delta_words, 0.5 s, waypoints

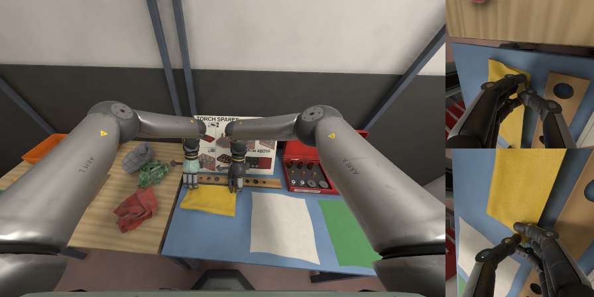R 63 638 359, -3 89 -46, -29 43 86, 0, tips 0 -6 144, 23 -1 145, 0 9 150, -23 -4 145. L -147 637 377, -4 89 -45, 6 45 89, 0, tips 0 5 145, 23 2 144, 0 -9 149, -23 1 144. Base. Head 0 45. Camera 671, 0 71 70, 100 0 0

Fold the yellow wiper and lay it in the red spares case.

R right 1 up 4 away 4 tipaway 3 tipright 1 open 29t500481501i500522502m500513497r500523502 L left 1 up 4 away 4 tipaway 3 open 28t500520499i500477502m500486497r500476502 B500500500
